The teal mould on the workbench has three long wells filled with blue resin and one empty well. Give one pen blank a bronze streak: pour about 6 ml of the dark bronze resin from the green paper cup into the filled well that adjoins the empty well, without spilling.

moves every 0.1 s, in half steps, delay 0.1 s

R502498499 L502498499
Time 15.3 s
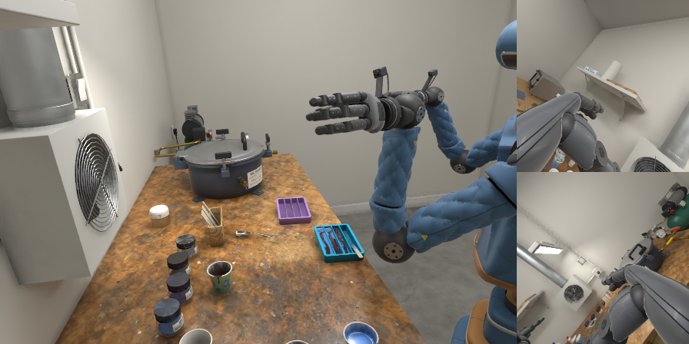C521 R606545515450502413413502550096t517487622i529606624m506607625r482607621e691611544 L523525394401510504506529595096t517513622i529394624m506393625r482393621e571606409

R504492498e508490507 L504492498e509498518
R504480498e521470518 L505480497e524486549
R505466497e529448521 L505464497e537470564
R506454499e528436519 L505454497e540456565
R504444498e522430520 L505446497501500502500e536444562
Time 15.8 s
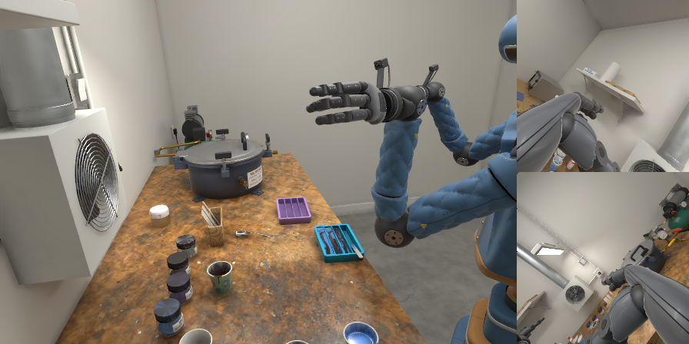C521 R607537515450502413413502550096t517487622i529606624m506607625r482607621e697601548 L523518393401510504507529595096t517513622i529394623m506393625r482393621e577599422

R501448497e517436514 L502448499e532444551
R502454499e515444508 L500454500e529448537
R502460499e515450503 L502460499e529454528
R502460499e514450504 L501460497e528454526
R501460497e514450504 L501460497e528452526
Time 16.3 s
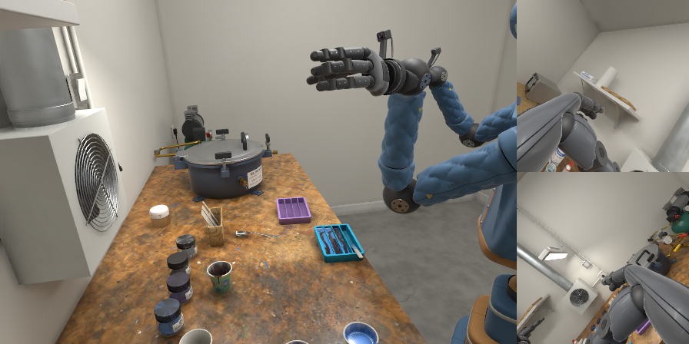C521 R606525515450502413413502550096t517487622i529606624m506607625r482607621e701584550 L523506394401510504507529595096t517513622i529394623m506393625r482393621e585584432

R501458497e512448505 L502460499e530450530
R500462500e514448506 L500462500e533448532
R500472500e519454501 L500470500e538454529
R502484499e517470502 Le536468528
Re508488502
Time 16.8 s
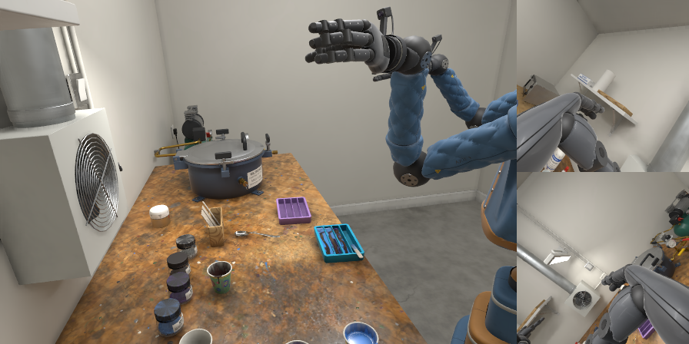C521 R606517515450502413413502550096t517487622i529606624m506607625r482607621e706572552 L523498394401510504507529595096t517513622i529394623m506393625r482393621e594572441

hold
R499496498
L501496497500500500500
Lt500499500i500501500m500501500r500501500
L498502496501500497500t500494502i499506501m500507500r501507500
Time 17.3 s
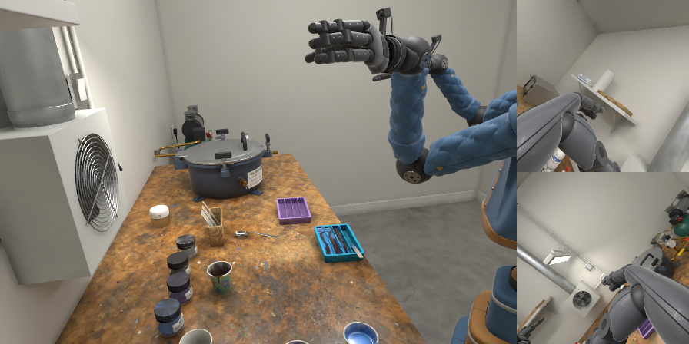C521 R606517515450502413413502550096t517487622i529606624m506607625r482607621e706572552 L523498394401510504507529595096t517512622i529394624m506393625r482393621e595571441

L491512496501502493500t500491501i499509501m500506500e493506490
L478532498500506487500t500486503i499508502m500507500r501509500e483522468
L467552497499508480500t500496500i500503500m500502500r500502500e477536449
L460568497499510478500t500499500i500501500r500503500e476546431
L457580496498510476500t500487501i499508501m500504500r500502500e480552416
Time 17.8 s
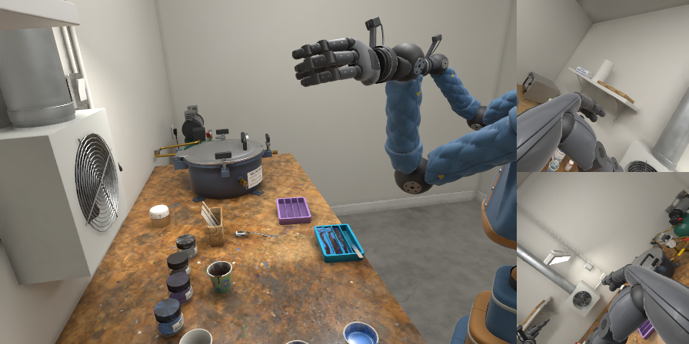C521 R606517515450502413413502550096t517487622i529606624m506607625r482607621e706572552 L516510394403524509516528595083t517502624i528404625m506401625r483402621e590579430

L456586494498510476500t500501500i500501500m500503500e486554406
L459586495499510478500t500493500i500504500m500503500e491548403
L461586496499508478500t500507499i500496499e495542403
L461588496499508478500t500505499e499534401
L464590497499508478500e509528425
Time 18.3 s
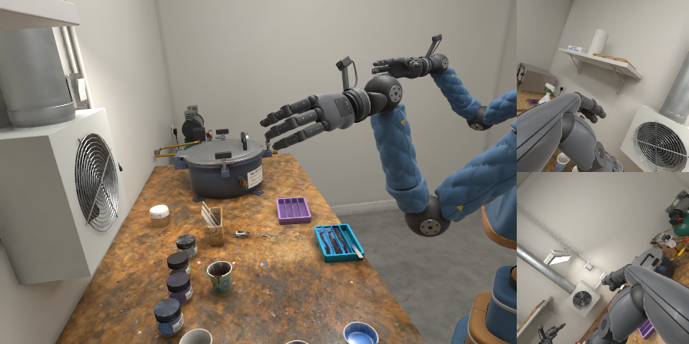C521 R606517515450502413413502550096t517487622i529606624m506607625r482607621e706572552 L504536394412544517530524592079t517500624i528405625m506404625r483404621e588592403

L464590497499508480500e518522461
L465590498499510480500e519518481
L465588498500508479500e515514485
L465588498500508479500
L465588498499508480500
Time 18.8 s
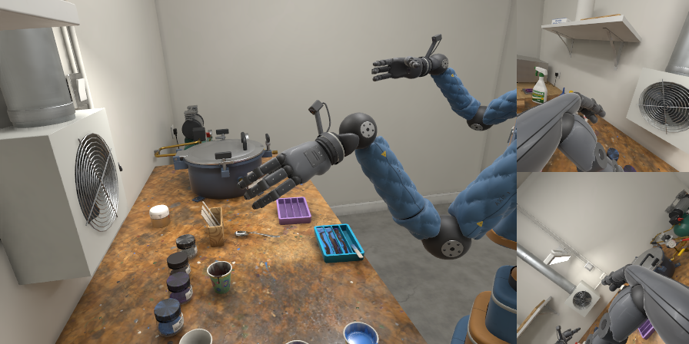C521 R606517515450502413413502550096t517487622i529606624m506607625r482607621e706572552 L493563394424561523541518589082t517502624i528404625m506404625r483404621e593597395

L464590501498508479500
L465590503499510478500
L463588504498510476500e489494488
L463588504498510476500e480488488
L465580507500510475500e475484495
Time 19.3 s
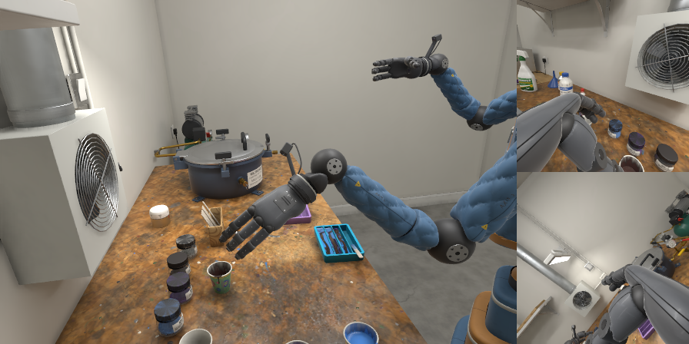C521 R606517515450502413413502550096t517487622i529606624m506607625r482607621e706572552 L483590395442577528553508585082t517502624i528404625m506404625r483404621e591596393

L467570511500510475500e470478500
L476550511499508480500
L488528507498504488500
L496510505499502494500
hold
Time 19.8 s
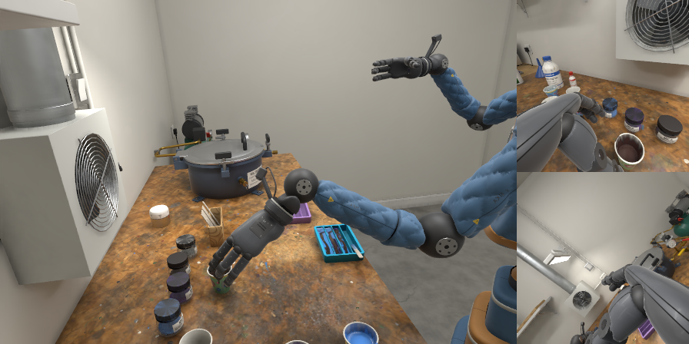C521 R606517515450502413413502550096t517487622i529606624m506607625r482607621e706572552 L477603398457585531558500581082t517502624i528404625m506404625r483404621e586592393

hold
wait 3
L504494498
hold
hold
L500504504t500499500i500501500m500501500r500501500
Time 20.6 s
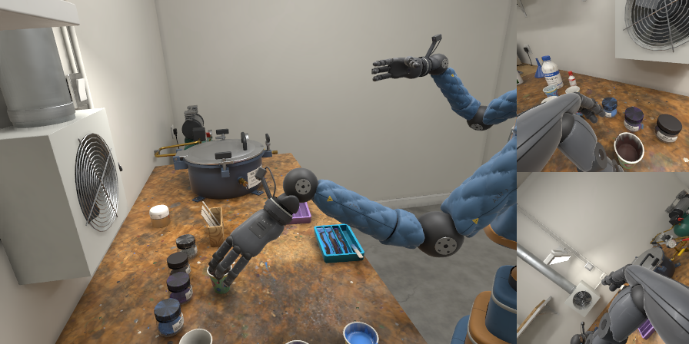C521 R606517515450502413413502550096t517487622i529606624m506607625r482607621e706572552 L478602398457585531558500581082t517502624i528404625m506404625r483404621e586592393

L496514509t500496500i500505500m500505500r500505500
L490528515
L485538519501500502500t500496500i500505500m500505500r500505500
L481544519t500501500i500501500m500501500r500503500
L478544519t500491500i500505500m500503500
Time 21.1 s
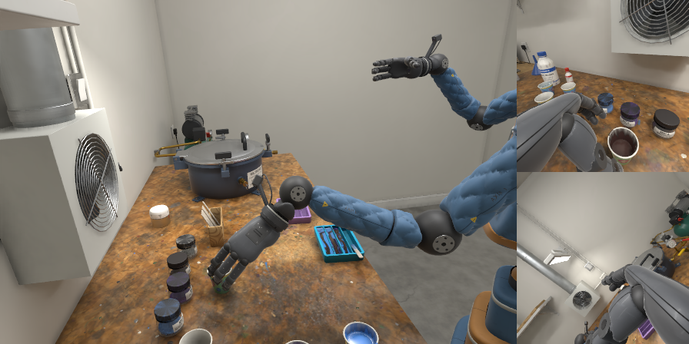C521 R606517515450502413413502550096t517487622i529606624m506607625r482607621e706572552 L474610402457585531558500581072t517498624i528410625m506409625r483409621e585591395

L481540515t500499500i500502500m500502500
L486532512t500494500i500504500
L490522507t500501500i500499500
L494514506
hold
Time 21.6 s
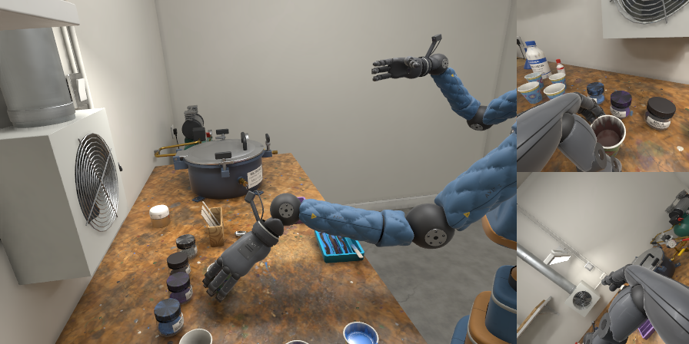C521 R606517515450502413413502550096t517487622i529606624m506607625r482607621e706572552 L470620405457585531558500581066t517494624i527412625m506411625r484411621e582588397

hold
L502496499
hold
Lt500499500i500502500m500503500r500503500
Lt500493500i499508500m500508500r501508500
Lt500490500i499512500m500512500r501512500
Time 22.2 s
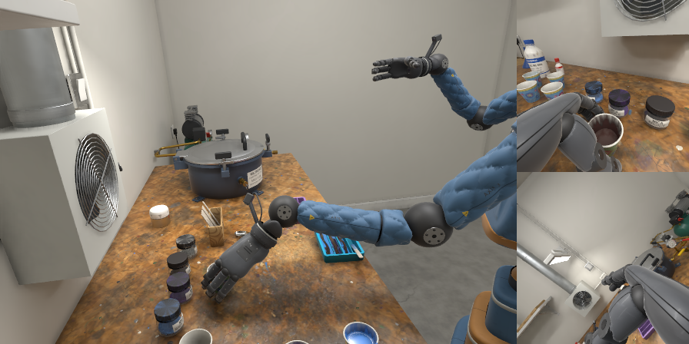C521 R606517515450502413413502550096t517487622i529606624m506607625r482607621e706572552 L469621405457585531558500581063t517493624i527414625m506414625r484414621e582588397

Lt500490500i499512500m500512500r501512500
Lt500491500i500505500m500505500r501506500
Lt500497500i500505500m500505500r500505500
Lt500502500i500501500m500501500r500504500
Lt500499499i500504499r501506500
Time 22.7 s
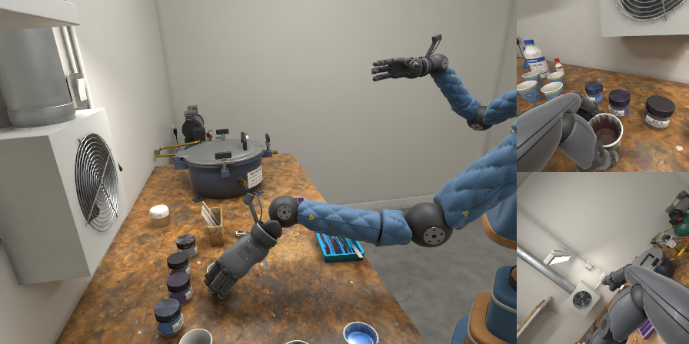C521 R606517515450502413413502550096t517487622i529606624m506607625r482607621e706572552 L469621405457585531558500581043t517484624i526425625m506426625r485426621e582588397

Lt501493499i500504499m500502499
Lt500493499i500504499
Lt500492499i500505499m500503499r500503500
Li500506500m500503500
hold
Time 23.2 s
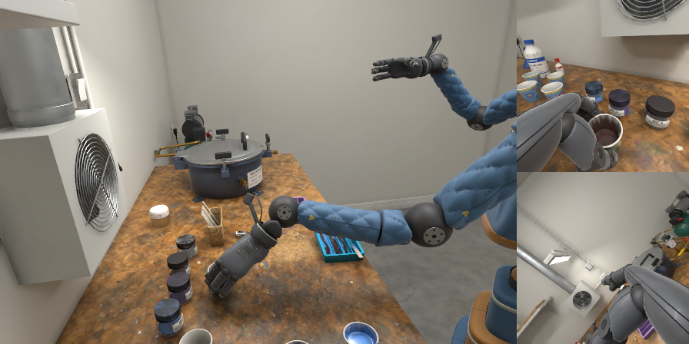C521 R606517515450502413413502550096t517487622i529606624m506607625r482607621e706572552 L469621405457585531558500581039t516482623i526427624m506427624r486432621e582588397

Lm500503500r500501500
Lt501493499
hold
L504488500
L508478502
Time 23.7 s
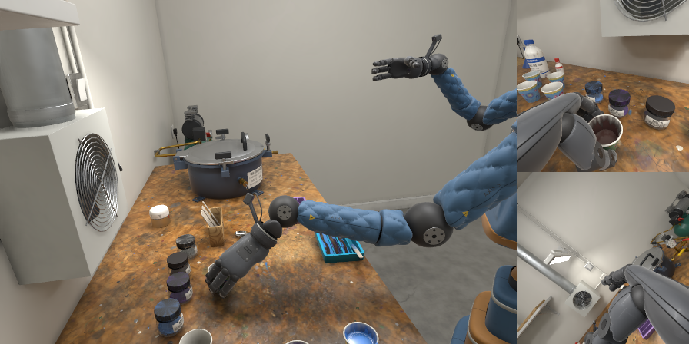C521 R606517515450502413413502550096t517487622i529606624m506607625r482607621e706572552 L469620406457585531558500581038t516482623i526427625m506428625r486433621e582588397

L523468508500504500500
L538462516500506500500t502493499i499507498m500504499r500502500
L557464526500510500500
L570470533497514499500e544534492
L574476535490516499500e538532470
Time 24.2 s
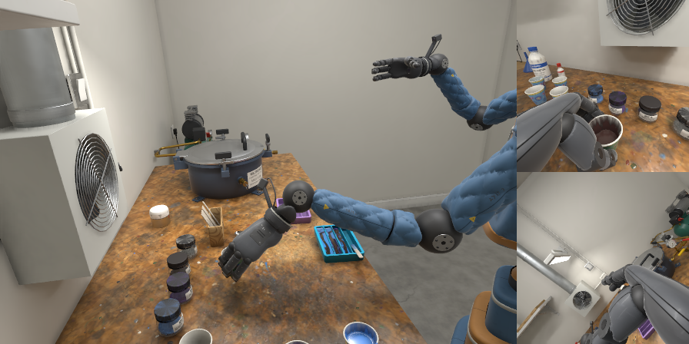C521 R606517515450502413413502550096t517487622i529606624m506607625r482607621e706572552 L481612411459585533564501577036t517482623i526429624m506429624r486434621e591595397

L574482537486518499500t501492500i500504500e537526471
L577486538480518497500e536522483
L578490540476518497500e528516480
L577492542473518496500t500494499m500501500e519512476
L575494539472516495500t500496499i500503499e517510489
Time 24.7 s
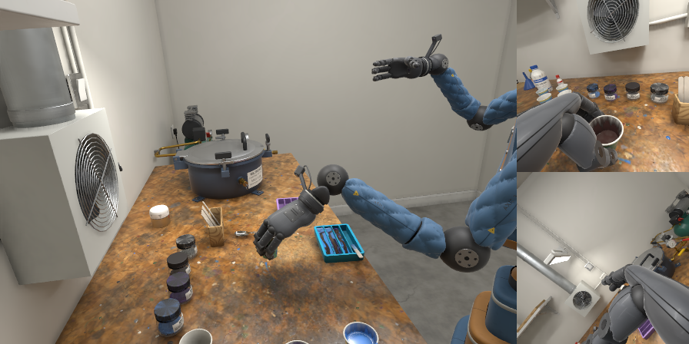C521 R606517515450502413413502550096t517487622i529606624m506607625r482607621e706572552 L503609422465591522576514563035t517481624i526429625m506429624r486435621e600601390

L573496538471516493500t500498500e517508502
L573498538469514494500i500502500e515506508
L573498538469512494500t500499500m500501500
L571500539471512493500i500501500
L571500539471512493500
